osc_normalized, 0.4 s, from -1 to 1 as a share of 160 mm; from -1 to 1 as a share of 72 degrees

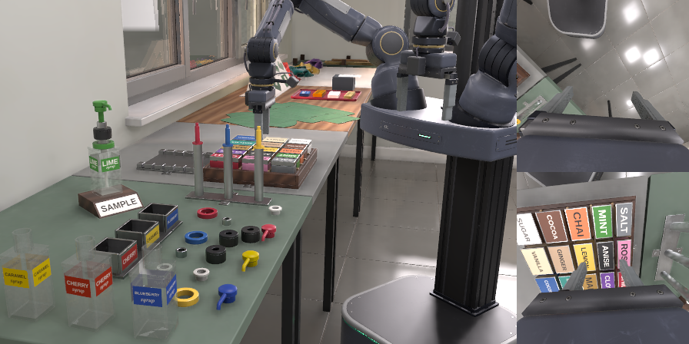R 490 -243 129, 0 0 -100, 77 64 0, 61. L 409 237 259, 0 0 -100, 0 100 0, 110. Base. Camera 1390 1040 495, -54 -79 -29, -82 57 0

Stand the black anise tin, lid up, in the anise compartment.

[-0.573, -0.100, 0.241, 0.001, -0.002, 0.000, -1.00, -0.002, -0.001, 0.001, 0.000, 0.000, 0.000, -1.00, 0.000, 0.000, 0.000]
